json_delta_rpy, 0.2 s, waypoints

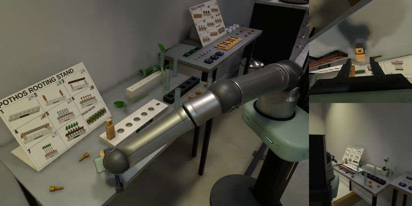R 751 -3 834, 11 -70 -71, 99 16 0, 52. Camera 762 638 1523, -24 -79 -57, -96 29 0

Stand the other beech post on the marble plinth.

{"arm": {"position": {"x": 1.6, "y": -12.0, "z": -12.0}, "rotation": {"roll": 0.1, "pitch": 0.1, "yaw": 0.0}}}
